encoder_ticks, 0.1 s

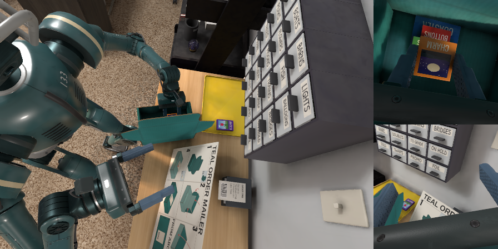R joints 50 37 -19 139 -129 67 7, 440 -86 459, 74 67 -7, 65 -67 36, 110. L joints 15 45 -19 123 -116 85 -21, 399 185 98, 22 -45 -87, -89 -46 1, 47. Torso joints 329. Base. Camera 477 -143 917, -1 36 -93, 95 29 10
2619,2467,1830,3624,584,2807,2128,110,2217,2561,1828,3451,731,3018,1808,47,329,0,0,2048

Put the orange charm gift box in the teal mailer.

2619,2467,1830,3624,584,2808,2128,110,2194,2544,1797,3420,689,2976,1784,37,329,0,0,2048
